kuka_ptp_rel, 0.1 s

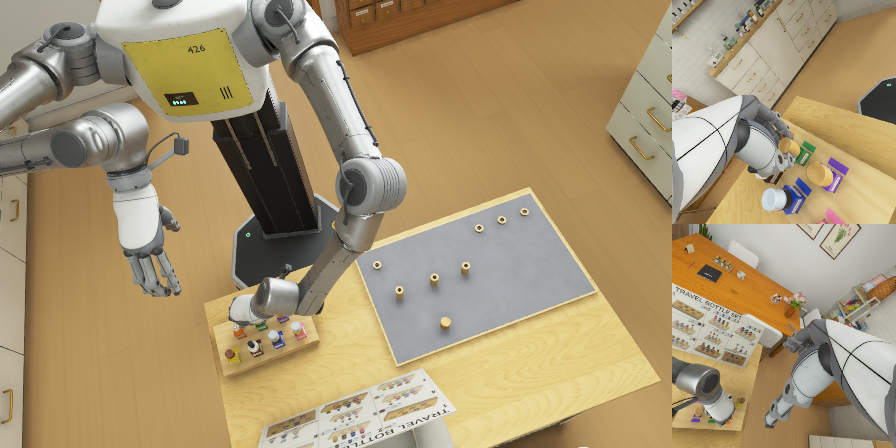R joints 99 42 -65 104 -109 94 -98, 562 11 548, 0 0 -100, 100 0 0, 104, tips 9 -10 133, 25 112 135, 7 113 135, -11 113 131. L joints 72 35 -119 82 -26 19 81, 521 29 97, 2 0 -100, 19 98 1, 15, tips 16 -34 134, 27 -68 135, 6 -64 134, -11 -47 60. Torso joints 878. Base. Camera 951 365 1253, -51 -9 -86, 5 99 -13

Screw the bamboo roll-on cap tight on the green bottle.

L: PTP_REL {A1 0.36, A2 -2.16, A3 0.07, A4 -4.04, A5 -1.04, A6 7.41, A7 -5.93}
L: GRIP(1.1)
L: SET_thumb({thumb_x 0.0, thumb_y 8.4, thumb_z 2.5})
L: SET_index({index_x 1.0, index_y -4.5, index_z 1.5})
L: SET_middle({middle_x 0.1, middle_y -2.0, middle_z 1.0})
